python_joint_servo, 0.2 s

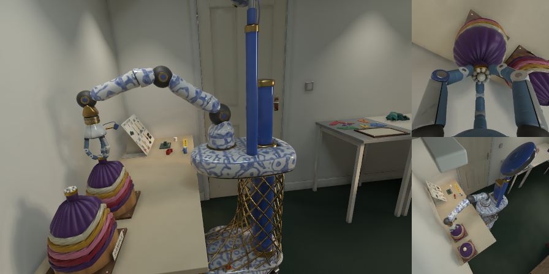R joints -12 46 0 62 1 73 -78, 627 130 272, -3 1 -100, 0 100 1, 31, tips 0 -22 146, 21 13 146, -20 11 145. Torso joints 585. Base. Camera 225 1066 610, -8 -95 -30, -99 10 -7
arm.servo_j([-0.218, 0.811, 0.003, 1.080, 0.012, 1.275, -1.353])
arm.gripper.move(0.031)
arm.move_thumb(0.000, -0.022, 0.146)
arm.move_index(0.021, 0.013, 0.146)
arm.move_middle(-0.020, 0.011, 0.145)
torso.move(0.585)
base.move(0.000, 0.000, 0.000)

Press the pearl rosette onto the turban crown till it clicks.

arm.servo_j([-0.213, 0.843, 0.007, 1.020, 0.018, 1.353, -1.355])
arm.gripper.move(0.015)
arm.move_thumb(0.000, 0.004, 0.131)
arm.move_index(-0.011, -0.008, 0.124)
arm.move_middle(0.012, -0.006, 0.124)
